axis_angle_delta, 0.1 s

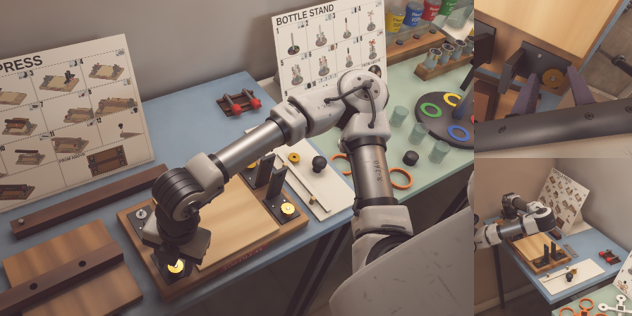R 533 196 858, 0 0 -100, -75 -66 0, 42. Base. Camera 145 398 1666, 53 -41 -74, -50 -86 12

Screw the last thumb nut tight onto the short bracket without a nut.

position: 0.0 0.0 0.4; rotation: -0.04 -0.21 -0.98 0.2
base: 0.0 0.0 0.0
